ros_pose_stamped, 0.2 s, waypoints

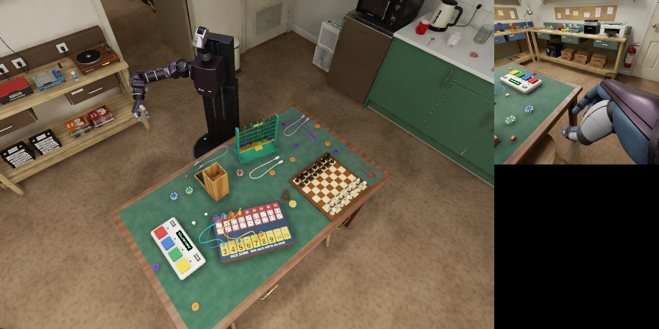R 521 -205 315, 24 60 -77, 93 -36 0, 12, tips 13 22 105, 13 57 105, 5 37 62, -9 34 55, -18 33 50. Base. Camera 1453 703 1472, -56 -17 -81, -30 95 0
pose: {position: {x: 0.5213, y: -0.2055, z: 0.3147}, orientation: {x: -0.776, y: -0.530, z: -0.284, w: 0.192}}
gripper: {position: 0.0123}
thumb: {thumb_x: 0.0132, thumb_y: 0.0218, thumb_z: 0.1045}
index: {index_x: 0.0126, index_y: 0.0567, index_z: 0.1051}
middle: {middle_x: 0.0053, middle_y: 0.0368, middle_z: 0.0621}
ring: {ring_x: -0.0086, ring_y: 0.0341, ring_z: 0.0553}
little: {little_x: -0.0181, little_y: 0.0329, little_z: 0.0499}
base: {forward: 0.0000, left: 0.0000, turn_left: 0.000}

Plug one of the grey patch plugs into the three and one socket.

pose: {position: {x: 0.5216, y: -0.2054, z: 0.3146}, orientation: {x: -0.776, y: -0.530, z: -0.284, w: 0.192}}
gripper: {position: 0.0122}
thumb: {thumb_x: 0.0131, thumb_y: 0.0219, thumb_z: 0.1045}
index: {index_x: 0.0124, index_y: 0.0570, index_z: 0.1050}
middle: {middle_x: 0.0053, middle_y: 0.0369, middle_z: 0.0623}
ring: {ring_x: -0.0087, ring_y: 0.0343, ring_z: 0.0553}
little: {little_x: -0.0178, little_y: 0.0329, little_z: 0.0493}
base: {forward: -0.0017, left: 0.0061, turn_left: -0.006}
